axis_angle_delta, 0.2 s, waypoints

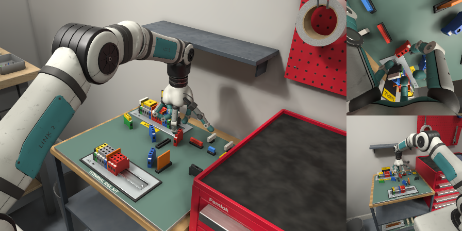R 745 118 85, 0 0 -100, -16 99 0, 102, tips 0 -123 124, 35 -11 147, 16 22 108, -16 22 108, -35 -11 147. Base. Camera 4 -411 650, 70 51 -50, 61 -80 3

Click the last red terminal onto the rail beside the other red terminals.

position: 0.0 0.0 -0.3; rotation: -0.18 -0.23 0.96 0.2; gripper: 10.3; thumb: 0.0 -0.2 -0.2; index: -0.1 0.0 0.0; middle: 0.0 0.0 0.0; ring: 0.0 0.0 0.0; little: 0.0 0.0 0.0
base: 0.0 0.0 0.0
